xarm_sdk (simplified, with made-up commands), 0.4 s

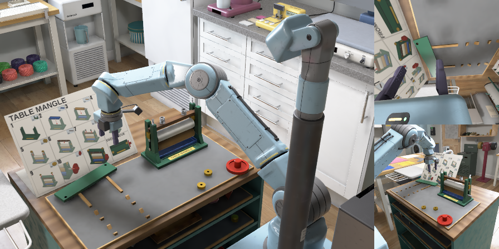R 679 186 164, 0 0 -100, -99 -12 0, 66. Base. Camera -482 772 1005, 68 -52 -52, -61 -79 -2
arm.set_servo_cartesian([679.2, 185.6, 163.8, 179.8, -0.2, -83.0])
arm.set_gripper_position(780)
base.move(0.0, 0.0, 0.0)

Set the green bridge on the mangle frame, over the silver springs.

arm.set_servo_cartesian([682.5, 263.7, 108.0, 180.1, 0.0, -80.2])
base.move(0.0, -0.2, 0.0)
